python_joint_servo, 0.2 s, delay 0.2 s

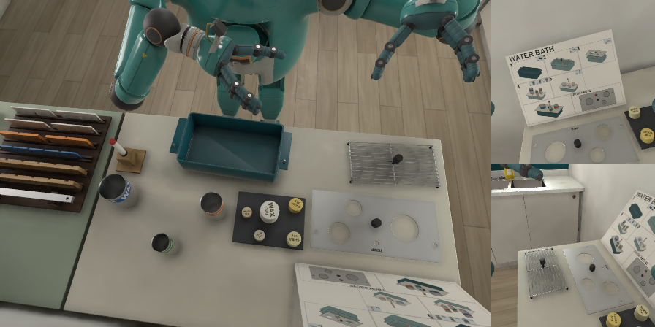R joints 69 25 -18 128 65 -71 102, 383 96 371, 27 94 -23, 96 -26 8, 126, tips 0 -75 146, 12 74 147, -12 74 147. L joints 20 78 54 140 -105 89 -65, 379 376 423, 95 -3 -31, -11 -96 -27, 126, tips 0 75 145, 12 -74 147, -12 -74 147. Torso joints 472. Base. Camera 776 124 870, -38 -8 -92, -13 99 -4
right.servo_j([1.196, 0.430, -0.306, 2.236, 1.134, -1.245, 1.774])
right.gripper.move(0.126)
right.move_thumb(0.000, -0.075, 0.146)
right.move_index(0.012, 0.074, 0.147)
right.move_middle(-0.012, 0.074, 0.147)
left.servo_j([0.342, 1.363, 0.941, 2.440, -1.827, 1.561, -1.138])
left.gripper.move(0.126)
left.move_thumb(0.000, 0.075, 0.145)
left.move_index(0.012, -0.074, 0.147)
left.move_middle(-0.012, -0.074, 0.147)
torso.move(0.472)
base.move(0.000, 0.000, 0.000)

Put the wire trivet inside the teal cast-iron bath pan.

right.servo_j([1.188, 0.488, -0.264, 2.216, 1.210, -1.269, 1.727])
left.servo_j([0.313, 1.318, 0.962, 2.438, -1.828, 1.581, -1.180])
left.gripper.move(0.109)
left.move_thumb(0.000, 0.063, 0.146)
left.move_index(0.012, -0.062, 0.147)
left.move_middle(-0.012, -0.062, 0.147)
